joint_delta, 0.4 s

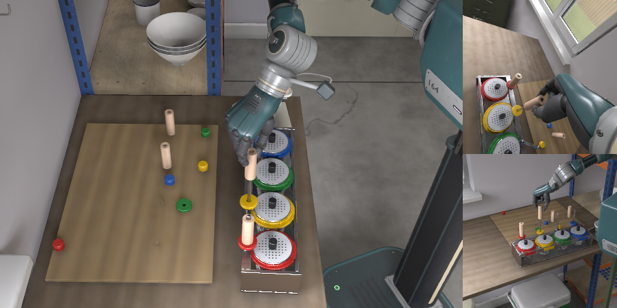R joints 113 44 -111 123 65 -57 67, 502 -41 248, 3 1 -100, 93 38 3, 8, tips 15 32 124, 16 64 125, 7 45 63, -10 43 56, -22 42 51. Torso joints 774. Base. Camera 829 629 1047, -27 -63 -73, -92 38 1

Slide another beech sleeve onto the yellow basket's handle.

R489498497501484503508492t500510497i501489497m500500500r500500500l500500500 B500500500
